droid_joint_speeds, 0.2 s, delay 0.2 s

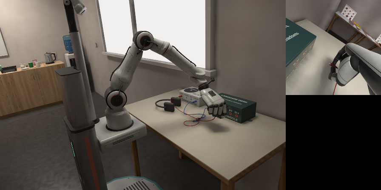R joints 16 27 106 -66 56 100, 589 -281 61, 5 0 -100, -8 -100 0, 0, tips 24 51 154, 26 78 157, 9 65 88, -14 62 78, -32 60 71. Torso joints 487. Base. Camera -334 -1039 660, 46 82 -34, 85 -52 -10

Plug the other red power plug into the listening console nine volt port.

[-0.04, 0.25, -0.24, -0.03, -0.18, 0.19, 1.00, 0.000, 0.005, -0.002, 0.000, 0.000, 0.000, 0.000, 0.000, 0.000, 0.000, 0.000, 0.000, 0.000, 0.000, 0.000, 0.000, 0.000, 0.000, 0.00]
